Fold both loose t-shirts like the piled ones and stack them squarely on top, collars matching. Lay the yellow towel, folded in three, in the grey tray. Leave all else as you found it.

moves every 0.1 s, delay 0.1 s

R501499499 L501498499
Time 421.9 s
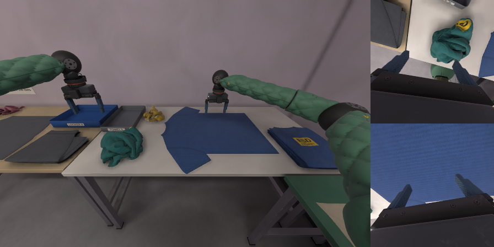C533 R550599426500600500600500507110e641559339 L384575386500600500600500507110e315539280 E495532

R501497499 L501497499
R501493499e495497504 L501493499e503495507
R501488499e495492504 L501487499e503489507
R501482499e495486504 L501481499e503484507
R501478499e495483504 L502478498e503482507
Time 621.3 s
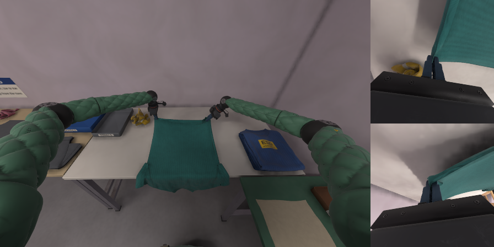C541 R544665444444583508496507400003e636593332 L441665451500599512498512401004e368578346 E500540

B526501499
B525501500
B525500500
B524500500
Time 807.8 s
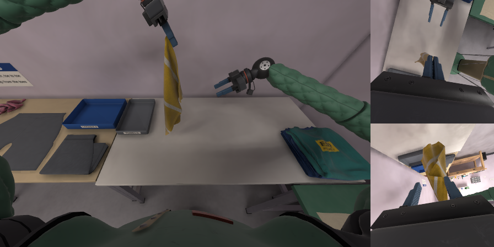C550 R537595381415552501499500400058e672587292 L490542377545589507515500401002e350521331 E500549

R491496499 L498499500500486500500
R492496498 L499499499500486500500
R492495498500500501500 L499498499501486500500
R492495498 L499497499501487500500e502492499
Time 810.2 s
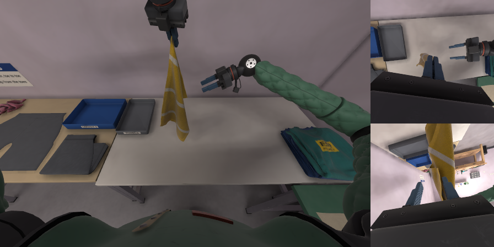C550 R518589381411546501499500400046e664591303 L490543377511589544597500475002e360498328 E500549

R492496498 L498498498500486500500
R492496498500500501500 L498498497500486500500
R492495498e493501508 L498498497500487500500
R492496498e493501508 L498499498501488500500
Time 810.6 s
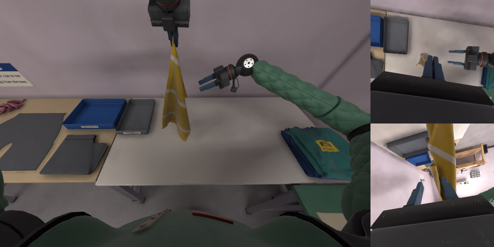C550 R515588381411546501499500400046e662591305 L489543377502589545600500494002e364493328 E500549

R494496498e494501507 L498498498500492500500
Re495503505 L499498498500497500500
hold
R499499499
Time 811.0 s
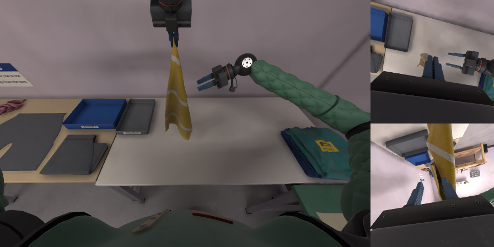C550 R514588380411546501499500400046e662591306 L489543377500589546600501499002e365492328 E500549

hold
hold
hold
R499499499
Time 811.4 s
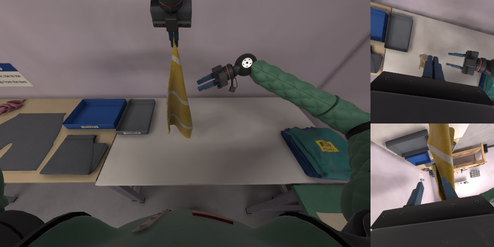C550 R515588380411546501499500400046e662591306 L489543377500589546600501499002e365492328 E500549

hold
R499499499
hold
hold
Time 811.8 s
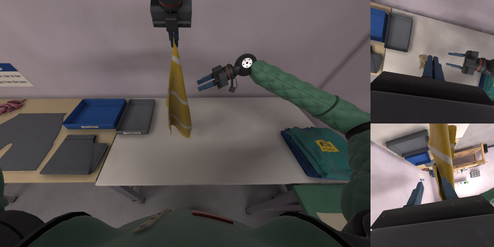C550 R515588381411546501499500400046e662591306 L489543377500589546600501499002e365492328 E500549

hold
hold
hold
hold
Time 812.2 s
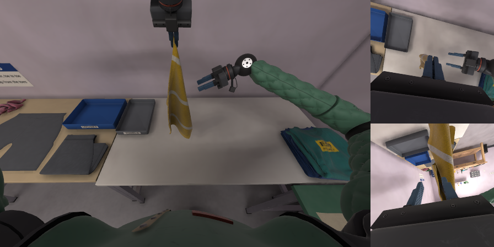C550 R515588381411546501499500400046e662591306 L489543377500589546600501499002e365492328 E500549

hold
hold
hold
hold
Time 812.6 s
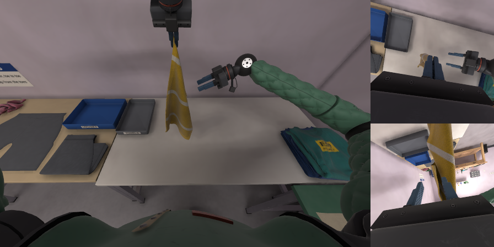C550 R515588381411546501499500400046e662591306 L489543377500589546600501499002e365492328 E500549

hold
hold
hold
hold
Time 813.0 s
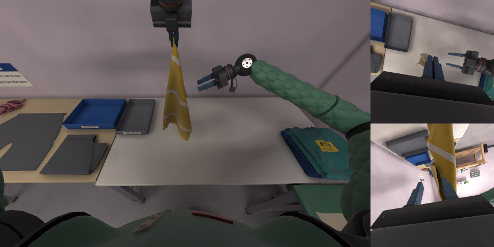C550 R515588381411546501499500400046e662591306 L489543377500589546600501499002e365492328 E500549

hold
hold
R492502497500500500496
R486506495500500500493
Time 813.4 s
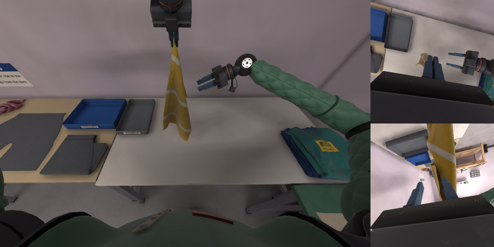C550 R513589380411545501499500400044e661591307 L489543377500589546600501499002e365492328 E500549

R483508494
R483508494500500500497
R482508493
R482507494 L499499498
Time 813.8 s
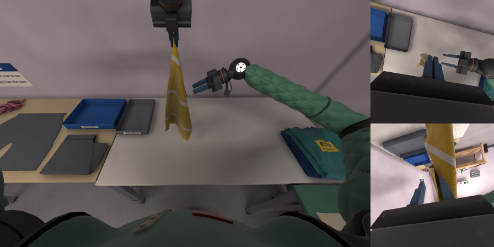C550 R506593378411545501499500400036e658594309 L489543377500589546600501499002e365492328 E500549

R483507496
R483507498500500500497
R483507498
R483506499
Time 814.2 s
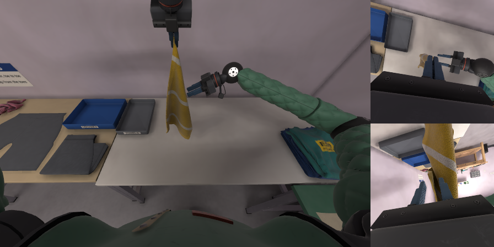C550 R500596378411545500499500400033e655596313 L490543377500589546600501499002e365492328 E500549

R483506499e487505512
R484506498e488504511
R490503498
R495500498
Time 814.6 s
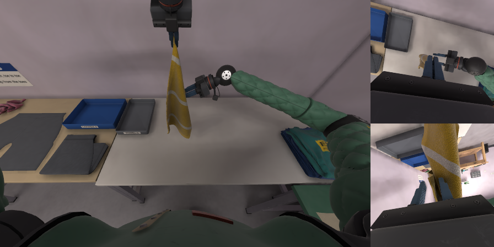C550 R495598378411545501499500400033e651597316 L490543377500589546600501499002e366492328 E500549

hold
R499499499500500500483
hold
hold
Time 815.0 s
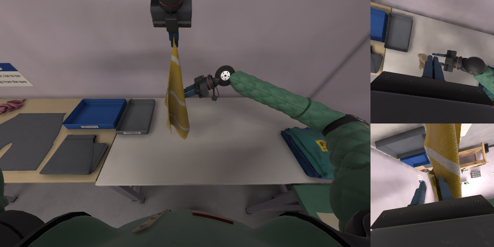C550 R495599378411545500499499400031e651597316 L490543377500589546600501499002e366492328 E500549

hold
R499498498500500500484
hold
hold
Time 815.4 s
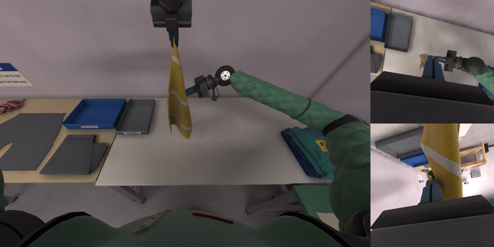C550 R495598378411545500499499400003e651597316 L490543377500589546600501499002e366492328 E500549

hold
hold
R499499499
hold
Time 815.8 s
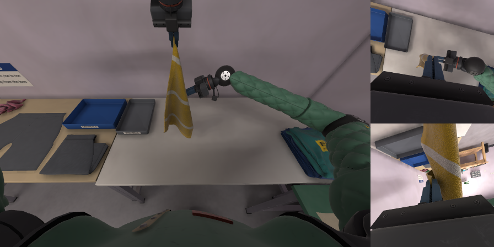C550 R495599378411545500499499400003e651597316 L490543377500589546600501499002e366492328 E500549

hold
hold
hold
hold
